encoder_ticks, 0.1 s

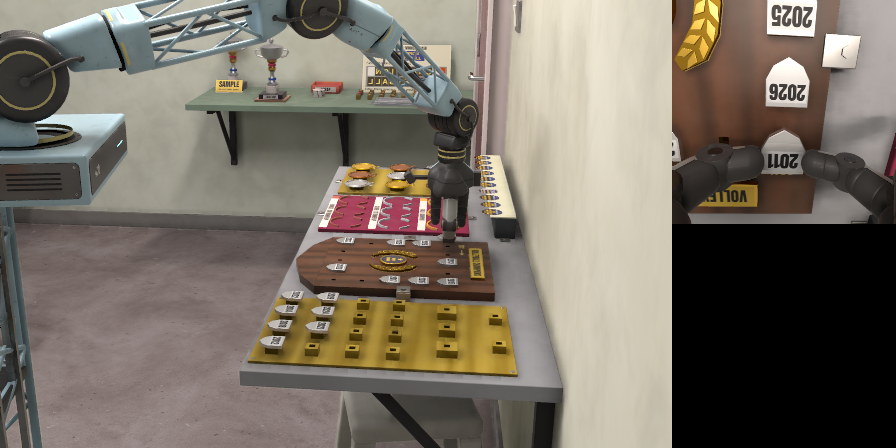R joints -17 73 19 59 -21 50 -43, 839 397 38, 1 4 -100, 19 98 4, 29, tips 0 -28 158, 30 108 170, 0 24 161, -30 102 173. Torso joints 588. Base. Camera 469 -1408 651, 6 95 -30, 100 -7 0
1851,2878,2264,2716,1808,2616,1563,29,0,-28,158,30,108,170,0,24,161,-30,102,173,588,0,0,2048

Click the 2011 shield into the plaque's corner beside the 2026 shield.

1848,2886,2263,2708,1806,2611,1563,14,0,-25,157,30,113,167,0,20,159,-30,102,173,588,0,0,2048
